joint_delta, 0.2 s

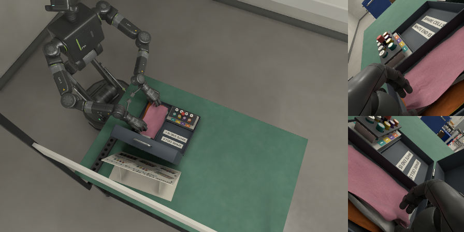R joints 64 29 -67 63 54 -46 17, 665 -172 852, 8 3 -100, 95 32 8, 28, tips 15 25 124, 23 68 125, 6 68 125, -10 41 65, -22 40 58. L joints 69 11 -83 71 28 -71 77, 614 20 852, 9 0 -100, -99 -15 -9, 27, tips 15 -26 124, 23 -68 125, 6 -68 125, -10 -41 65, -22 -39 59. Torso joints 312. Base. Camera 1331 -619 2564, -29 34 -90, 78 63 -1

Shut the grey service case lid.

R499504500507497498504499t500501501i501499501m500500500r500500501l500499501 L500503500507499496502499t500500500i500501500m500499500r500500501l500500501 B500500500
